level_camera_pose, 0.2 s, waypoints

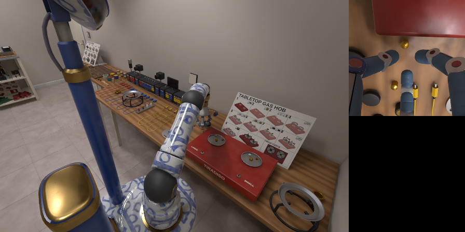R 195 665 884, 7 99 -8, -95 4 -31, 26, tips 0 -21 147, 18 11 147, -18 11 147. Base. Camera 731, 1 56 83, 100 -1 0
R549666471507599492405504469026t500500500i500500500m500500500 B500500500

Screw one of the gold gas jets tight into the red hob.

R551670471508599491405505469026i500500499m500500499
